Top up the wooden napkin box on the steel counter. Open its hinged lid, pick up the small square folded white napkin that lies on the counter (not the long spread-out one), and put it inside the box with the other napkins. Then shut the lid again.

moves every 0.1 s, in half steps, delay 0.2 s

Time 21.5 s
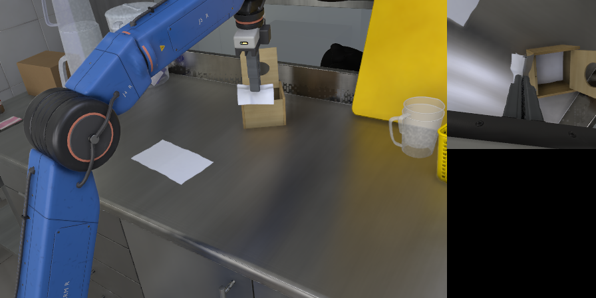C532 R511618502501599516522484596003

R510504574505474497500
R504500543505484497500
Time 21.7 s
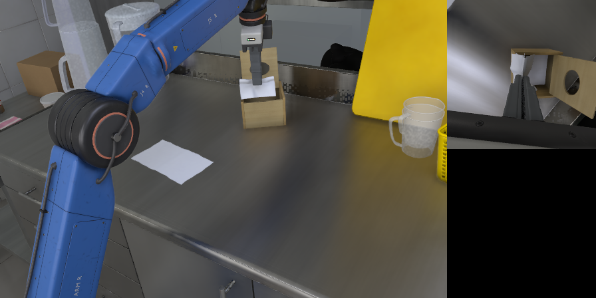C532 R513619513501598519509481598003

R500498515
hold
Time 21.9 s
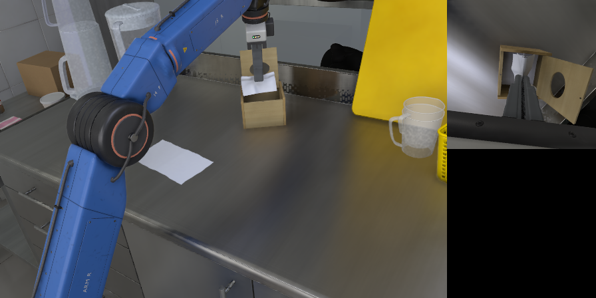C532 R514620518500598520502480598003

hold
hold
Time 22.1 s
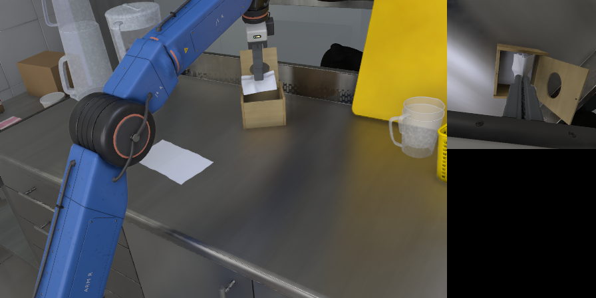C532 R514620518500598521502479598003

hold
hold
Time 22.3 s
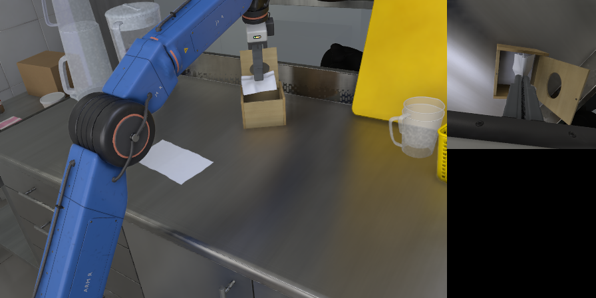C532 R514620518500598521502479598003

hold
R504518499500502500500
R509540498
R508558500500502500500
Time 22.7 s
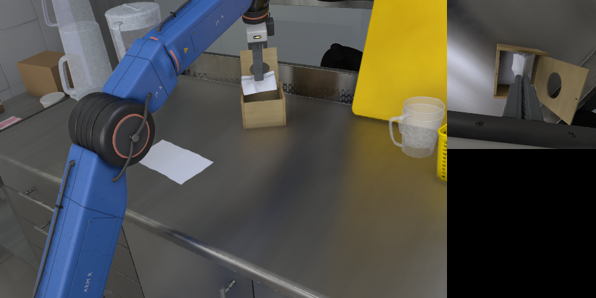C532 R514620518500598521502479598003

R501564502
R499564504
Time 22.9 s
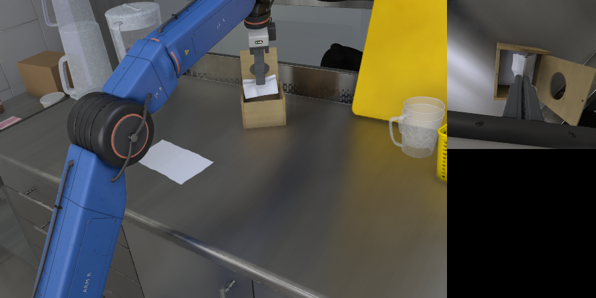C532 R515626518500598521503479598003

R497554503
R497542503
